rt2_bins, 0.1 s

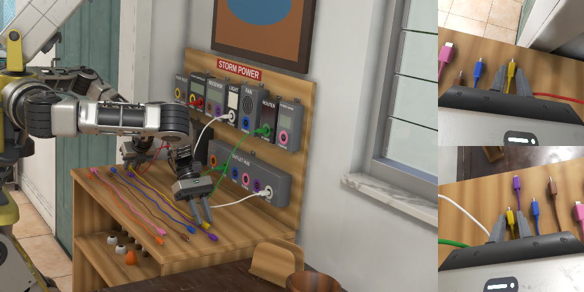R 475 -277 20, 5 -64 -76, -100 -8 0, 25. L 481 255 16, 1 64 -77, 100 -1 0, 23. Base. Camera -330 -1586 665, 52 81 -27, 85 -52 7

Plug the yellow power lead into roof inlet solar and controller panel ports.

0 128 128 128 128 128 128 255 128 128 128 128 128 128 255 128 128 128
